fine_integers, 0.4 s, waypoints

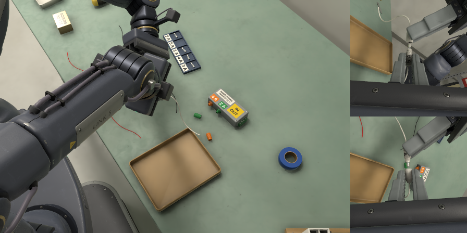R 439 -32 1065, 36 29 -89, 73 51 46, 11. L 434 13 1042, -40 -88 -24, -67 11 73, 10. Camera 275 -428 1691, 22 45 -87, 86 -50 -4
43907,-3221,106479,13176,25634,6439,1111,43431,1310,104243,15301,-9821,2008,958

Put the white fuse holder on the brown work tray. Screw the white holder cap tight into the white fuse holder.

43521,-2227,106043,13227,25522,6450,0,43434,1318,104245,15301,-9820,2008,9
